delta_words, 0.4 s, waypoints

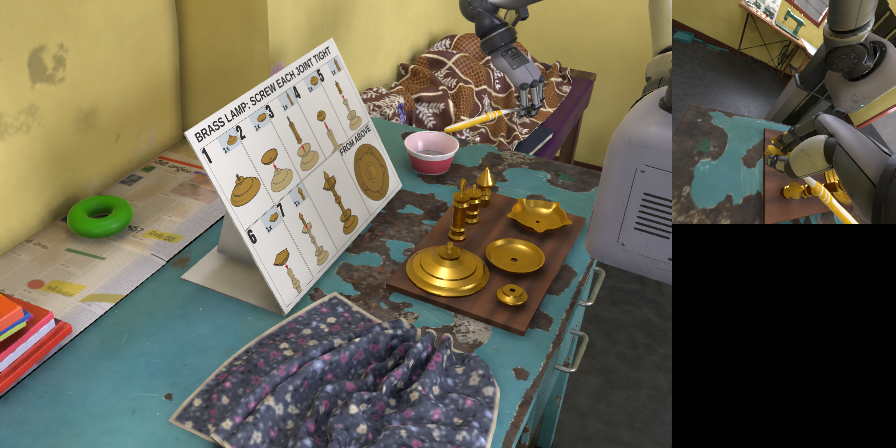R 341 567 1221, 23 97 12, 46 0 -89, 6, tips 13 28 105, 18 47 106, 4 47 106, -10 41 103. Base. Camera 734, 0 55 83, 100 -1 0

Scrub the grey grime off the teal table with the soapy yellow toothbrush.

R left 1 tipaway 0 close 6t501521492i499487495m499492496r501498499 B500500500
